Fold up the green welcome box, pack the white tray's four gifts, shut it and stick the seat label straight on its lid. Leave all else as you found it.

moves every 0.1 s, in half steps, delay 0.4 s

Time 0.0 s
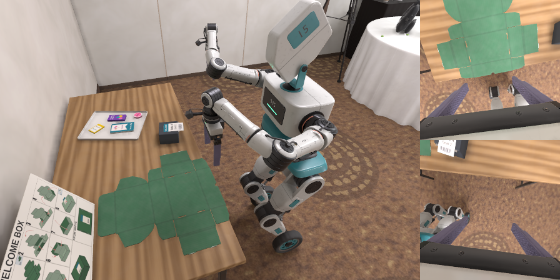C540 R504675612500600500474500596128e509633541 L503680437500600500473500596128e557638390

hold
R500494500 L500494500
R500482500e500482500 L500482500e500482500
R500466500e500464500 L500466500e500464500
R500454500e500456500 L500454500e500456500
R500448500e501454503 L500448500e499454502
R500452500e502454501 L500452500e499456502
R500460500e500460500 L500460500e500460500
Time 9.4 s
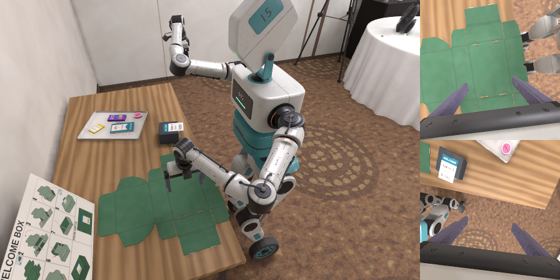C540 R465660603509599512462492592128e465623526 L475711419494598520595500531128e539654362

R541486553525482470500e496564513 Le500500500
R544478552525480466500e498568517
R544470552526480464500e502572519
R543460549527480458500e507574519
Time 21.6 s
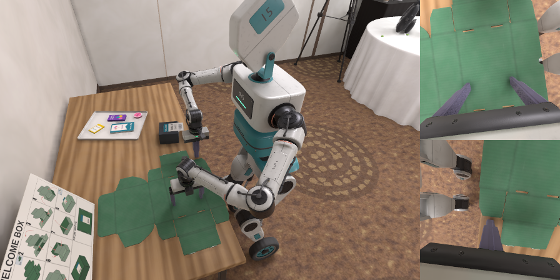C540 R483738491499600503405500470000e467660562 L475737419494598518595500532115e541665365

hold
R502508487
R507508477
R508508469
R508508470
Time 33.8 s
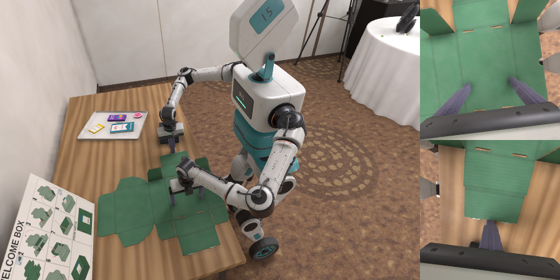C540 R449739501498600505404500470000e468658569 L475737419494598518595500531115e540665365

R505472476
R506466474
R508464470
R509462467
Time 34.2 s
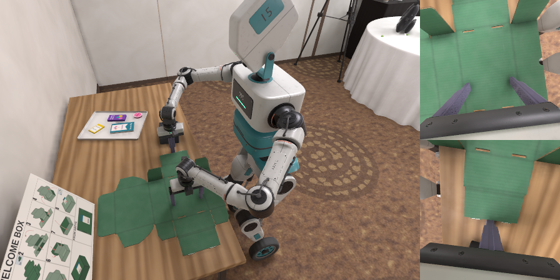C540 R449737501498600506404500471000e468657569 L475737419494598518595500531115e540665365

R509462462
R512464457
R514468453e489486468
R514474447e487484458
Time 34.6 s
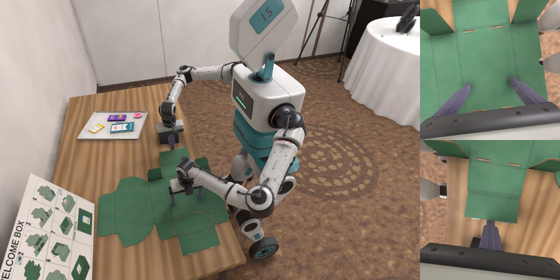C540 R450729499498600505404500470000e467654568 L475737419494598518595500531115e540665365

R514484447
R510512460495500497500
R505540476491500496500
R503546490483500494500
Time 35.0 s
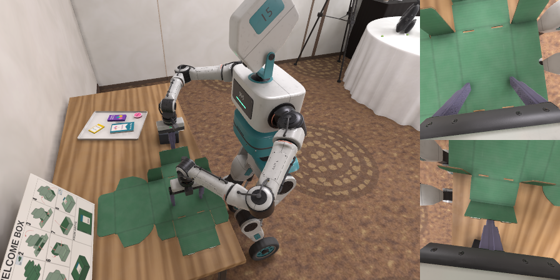C540 R453721490498600504405500470000e465651563 L475737419494598518595500531115e541665365

R499538497475500492500
R498534499471500491500
R498532499471500491500
R496528498473500491500
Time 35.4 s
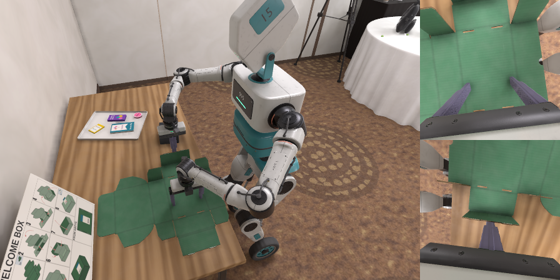C540 R455725483500600499405500470000e464653557 L475737419494598518595500531115e541666365

R497526496477500493500
R497526496481500493500
R497522496483500494500
R500502496
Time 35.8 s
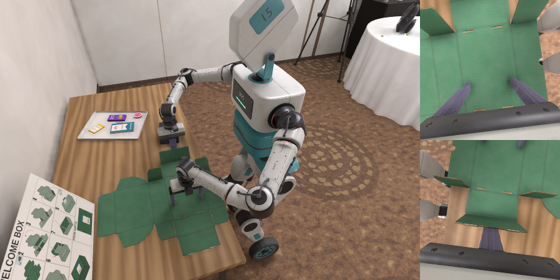C540 R455732484507597478405500470000e469659569 L475737419494598518595500531115e541666365

R503478490
R504464482504500500500
R505458476506500501500
R508452466512500503500
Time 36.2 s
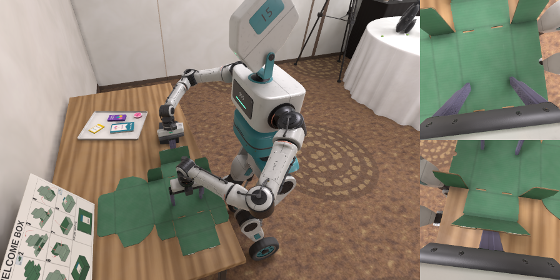C540 R455736483511593465405500470000e473663576 L475737419494598518595500531115e541666365

R512452457517500506500e468470433
R516458443522500506500e465466412
R520468436523500507500
R518484435522500506500
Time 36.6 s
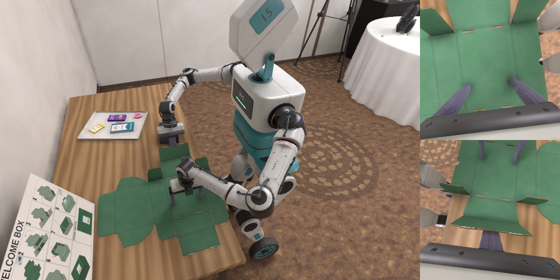C540 R456728480510594468405500470000e471661574 L475737419494598518595500531115e540666365

R514492447518500504500
R503476484508500502500
R494452517498500499500
R489442523494500499500
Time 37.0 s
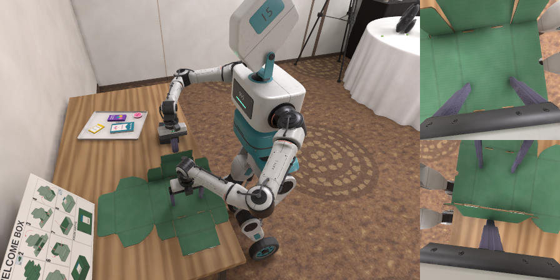C540 R460718467505598483405500470000e464654556 L475737419494598518595500531115e540665365

R493446514 L503526508
R493448510 L502506505
R496454503501500498540 L503480499504500502484
R508486469498500499500e497488470 L500452478500502500500
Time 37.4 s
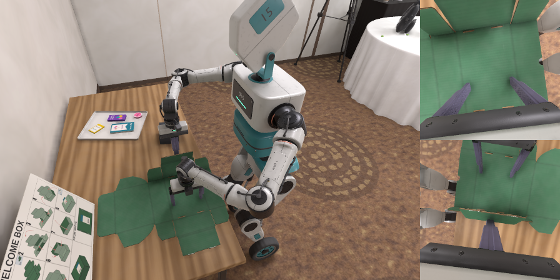C540 R460710466504599487405500470000e463650548 L475737419494598518595500531115e541665365

R523520429496500498540e497504441 L496438447494502499460
R528538414495502497540e501516429 L495460422488500497460e510462483
R526542413494502499540 L494488406487500494460
R524550423494500499540 L495500400485500495462
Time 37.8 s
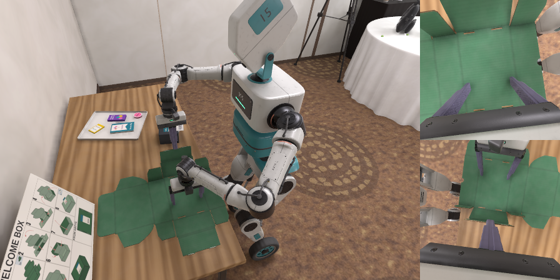C540 R460700467504599485405500470000e462645551 L475734419494598519595500531115e541665364

R520564434494500499540 L496502398483500494460
R514580458496500500540 L490504400483500494460
R507590481497500501523 L484508404485500495460
R500582496 L467518416488500497466
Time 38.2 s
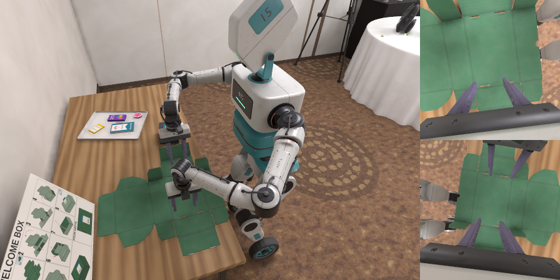C540 R466708448506598482404500470062e462648537 L474727401497599511595500530075e543658361

R500562500 L451528430492500498500
R500534500 L449532449
R500512500 L457528464
L474516481
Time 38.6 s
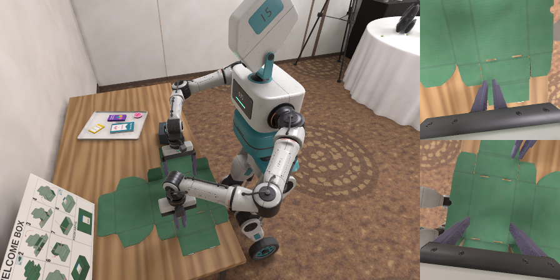C540 R468726440506598480405500470115e465657529 L471728379501600499595499531003e544656360

hold
hold
hold
R500514500 L499520502499500502500
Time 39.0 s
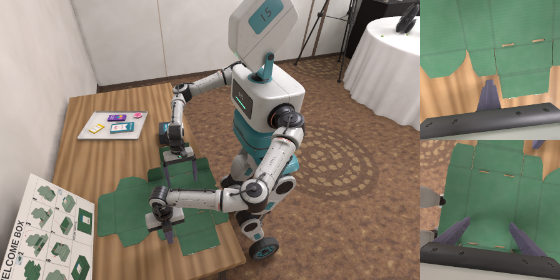C540 R468732440506598480405500470115e466661529 L461734368502600497595499531000e535658365

R497526501 L498536504
R498526499501498498500e503506495 L499528502499500502500
R500520500
R500518500500500500500
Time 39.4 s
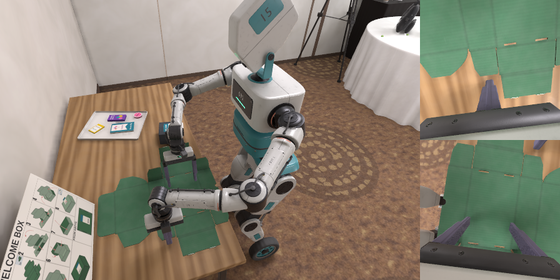C540 R468732440506598480404500470115e466661529 L461735368501600497595500531000e534658366

R500520500
R500522500
R500528500 L498508504
R500530500 L495508515e489496504
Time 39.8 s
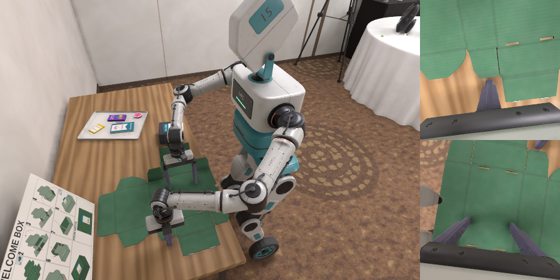C540 R468737440507598480405500470115e467663528 L461738369500600496595501530000e535660366

R501530498 L491508529
R501530494 L488510534
R502530492 L490508526
L489508528
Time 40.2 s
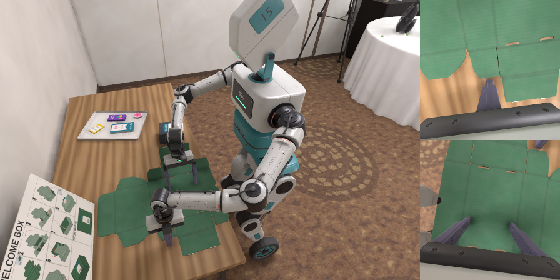C540 R468737440506598480405500470115e467663528 L461738369500600496595501531000e535660366

L489504528
L490498526
L490490526
L491480529
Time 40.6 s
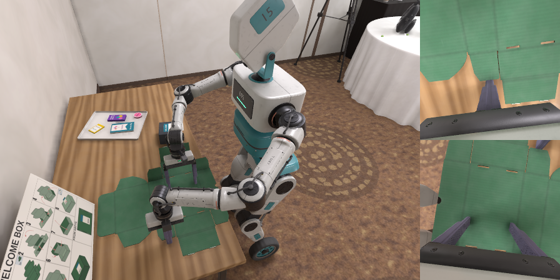C540 R468737440506598482405500470115e467663527 L460738371501600494595501532000e533659367

L490476531
L489472532
L488470534
L486468538
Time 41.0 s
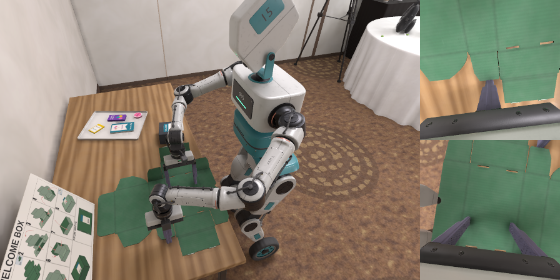C540 R468737440506598482405500470115e467663527 L460737371501600493595502532000e533659367

L486468542
L485470544511502501500
L484474543514502502500
L483480545516500503500
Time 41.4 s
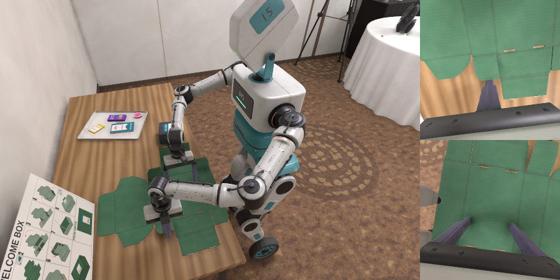C540 R468737440506598482405500470115e467663527 L459729373501600493595502531000e533656367

L482484551518500504500
L480496555517500506500
L478508554517500506500
L478520554520500505500e494512508
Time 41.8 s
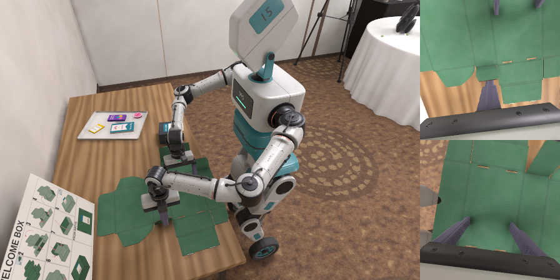C540 R468737440506598481405500470115e467663527 L456722383499600501595501530000e531654367

L481530553518500504500
L483540545517500506500
L484544537515500505500
L489546528510500503500
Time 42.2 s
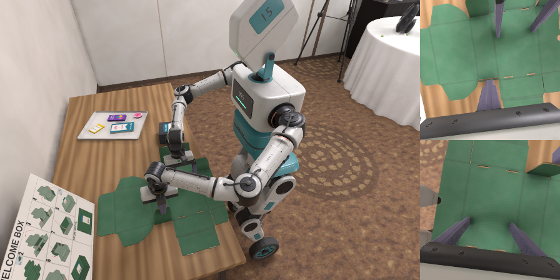C540 R468737440506598481405500470115e467663527 L453721395495599513595501530000e529656369

L490544520
L493534510
L500524504
L518498500498500499500
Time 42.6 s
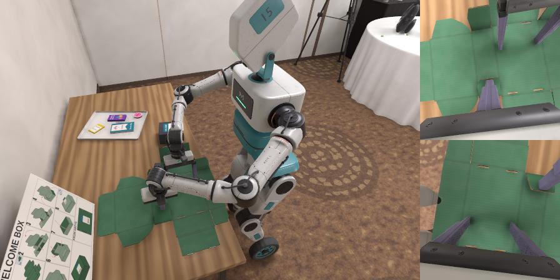C540 R468737440506598482405500470115e467663527 L450729405491596525595501531000e529661371

L539476492496500498500
L564472482493500497500
L585478472489500495500
L592490465489500495500e567478452
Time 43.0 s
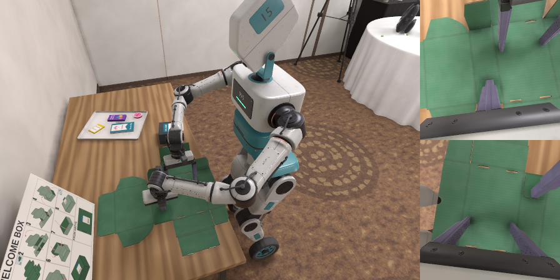C540 R468737440506598481405500470115e467663527 L450735407491596525595501530000e528664373

L594502461487500494500
L594504461488500492500
L597504460488500492500
L597506460487502494500
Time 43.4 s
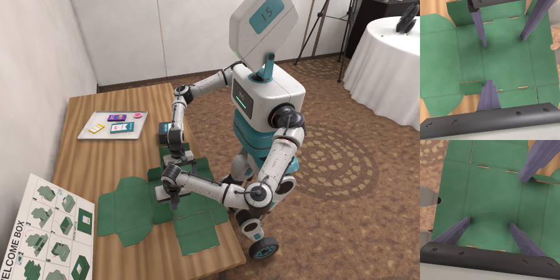C540 R468737440506598481405500470115e467663527 L465729403492598518595502531000e538662365

L597506460487502494500
L594504461488500492500
L593508463488500492500
L585528472491500496500
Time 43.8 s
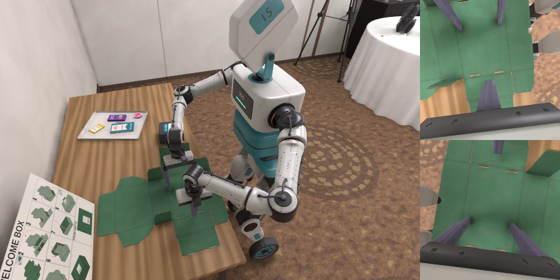C540 R468737440506598481405500470115e467663527 L487729395495600508595502531000e554657356

L570546485494500495500
L538534494497500496500
L510512498
hold
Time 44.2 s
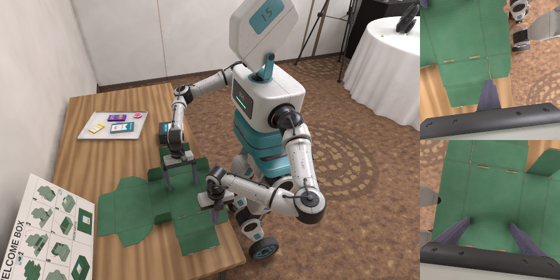C540 R468737440506598481405500470115e467663527 L508730387499600498595502530000e572653352

L496502498
hold
hold
L497504496
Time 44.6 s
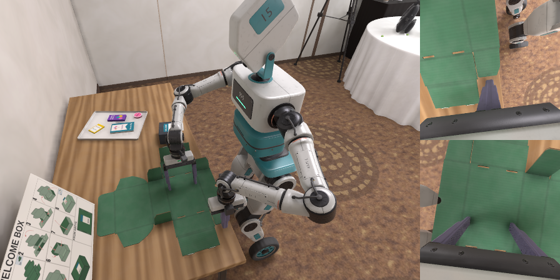C540 R468737440506598481405500470115e467663527 L516736386500600496595501530000e579651352

L495506496
hold
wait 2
L498512499
L497520501
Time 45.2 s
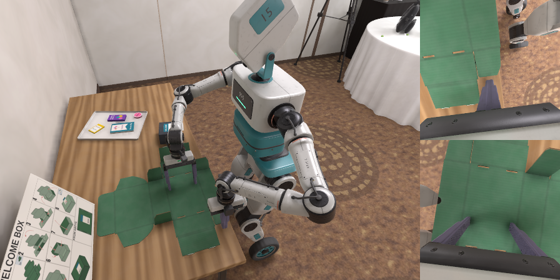C540 R468737440506598481405500470115e467663527 L515736386500600496595501530000e579652352

L498520499
L498514499
L496510509
L490512520
L489512528
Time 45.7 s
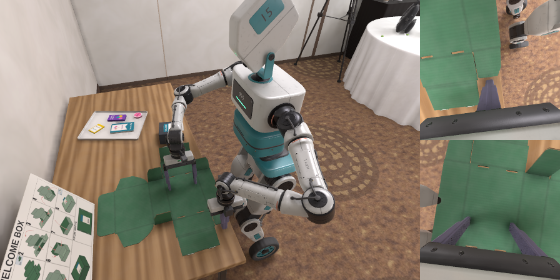C540 R468737440506598481405500470115e467663527 L515738386500600496595501530000e578652352

L490512531
L493510523
L491508523
L491500523
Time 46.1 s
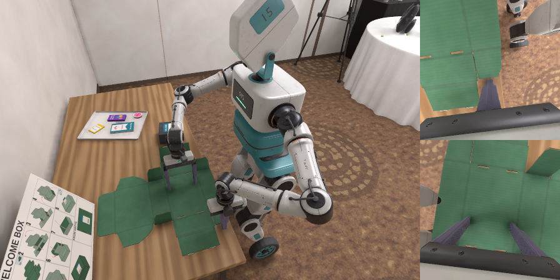C540 R468737440506598481405500470115e467663527 L515738386501600495595501531000e577653352

L491492523
L491482523
R498502499500500500500 L496502498500500500500
R498502499
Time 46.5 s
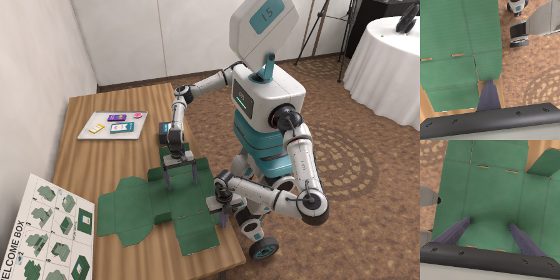C540 R468737440506598482405500470115e467663527 L515738388501600493595501531000e575655352

hold
hold
hold
R500508500498500499500 L503506499
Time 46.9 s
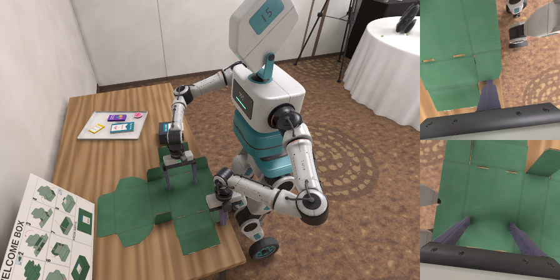C540 R468737440506598482405500469115e467663526 L514737389502600494595501530000e575655352

R500514500 L504508497503500499500
R502522501498498499500 L504510497504498500500
R503526499498498499500 L503510499504498500500
R504528497 L499510506
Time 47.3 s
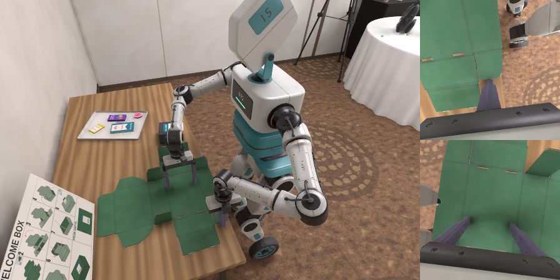C540 R467737440506598482405500469115e467663527 L514738388501600494595500531000e575654352

R504528495 L498510514
R503528493 L494510522
R504528491 L492510525
L493508523
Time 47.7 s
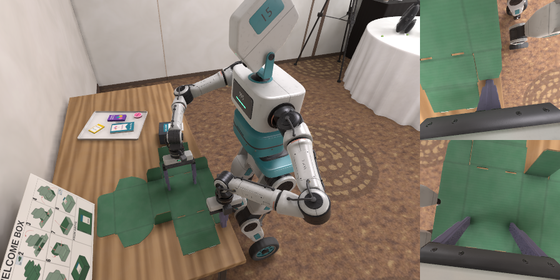C540 R467737440506598480405500469115e467664528 L515738388501600496595500531000e576654352

R505528489496498498500 L493506523
L494500522
R498502499500500500500 L497502496500500500500
hold
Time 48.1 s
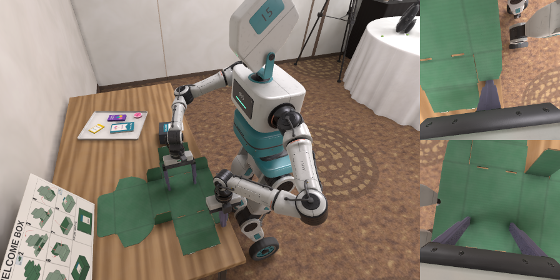C540 R467737440506598482405500469115e467664527 L515738389502600494595500532000e574655352

hold
hold
hold
R501492503496498498500 L502500496504498502500
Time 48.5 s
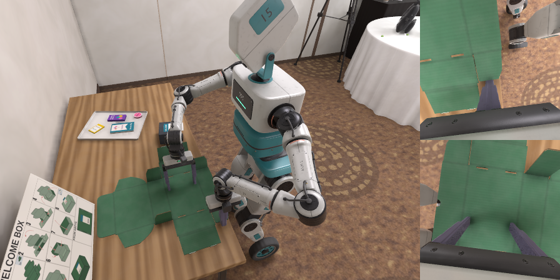C540 R467737440506598483405500469115e467663526 L515738390503600494595499532000e574656352

R505482509496496498500 L504500497505498504500
R518484518506496501500 L504500500503500504500
R533494523517498506500 L502500501502500501500
R540500524523500509500
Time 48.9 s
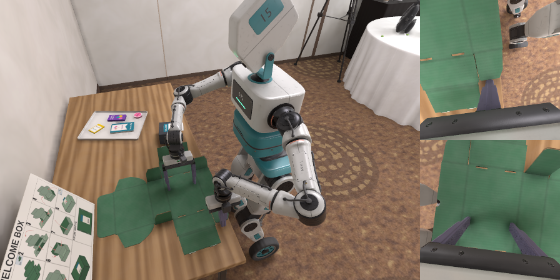C540 R467737440506598483405500469115e467663526 L515738389503600494595500532000e574655352

R538502523523500509500
R529508518517500506500
R517514510512500503500
R508516506
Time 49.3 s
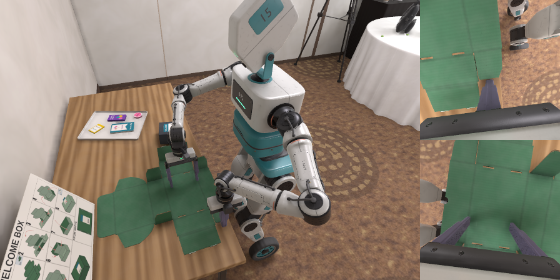C540 R471735443505599487406500467115e467662527 L515738389501600496594501533000e577654352

R504516502
R500516500
R500518500
R500524500 L500508500
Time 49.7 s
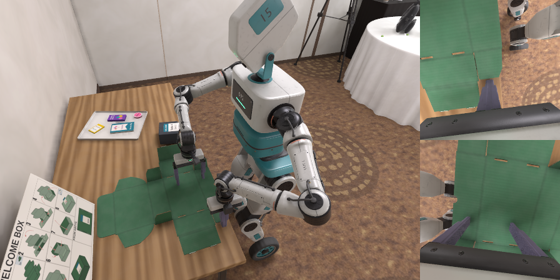C540 R478736447500600500405500467115e468661521 L515738389501600497594500533000e577654352

R500530500 L500512500
L498510499
hold
hold
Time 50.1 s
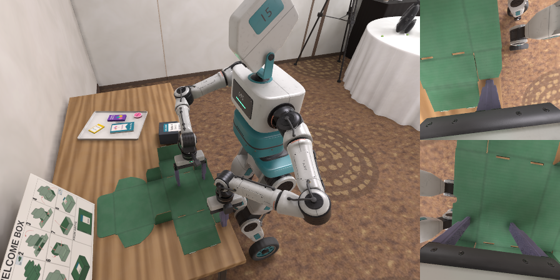C540 R478738448500600501405500467115e468662521 L515738389501600496594501533000e577654352

L497510507
L493510514
L492510521
L492510521
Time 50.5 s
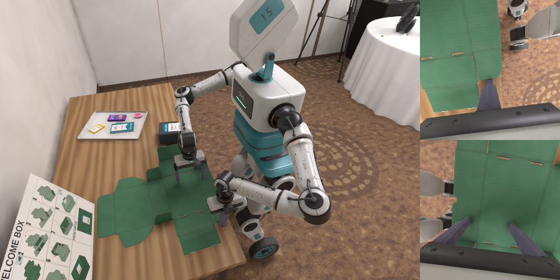C540 R478738448500600501405500467115e468662521 L515738389500600496594501533000e577654352

L492508521
L492506521
L492500521
L492492521
